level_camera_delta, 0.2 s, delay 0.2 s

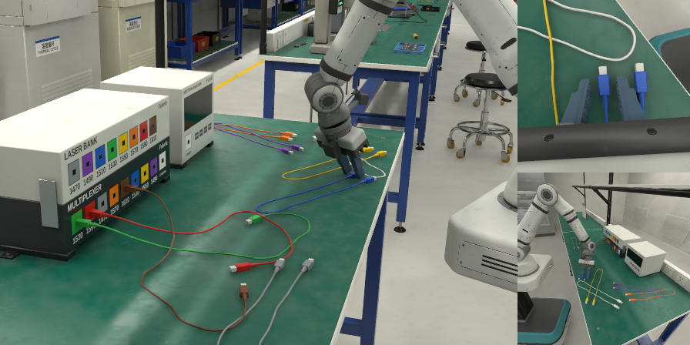R 226 504 1527, 37 87 33, 67 0 -74, 28. Base. Camera 521, 1 32 95, 100 -3 0

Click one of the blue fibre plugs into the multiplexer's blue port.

R500500500500500500472
